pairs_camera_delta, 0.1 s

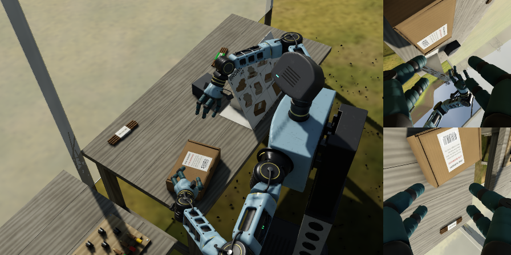R 61 -62 1753, -34 88 32, -56 9 -82, 60, tips 19 -38 131, 19 38 131, -19 37 131, -19 -39 131. L -15 192 1561, 4 -37 93, -78 -60 -20, 56, tips 18 36 131, 19 -36 131, -19 -36 131, -19 36 131. Base. Camera 1495, -6 -66 -75

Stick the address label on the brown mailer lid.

done
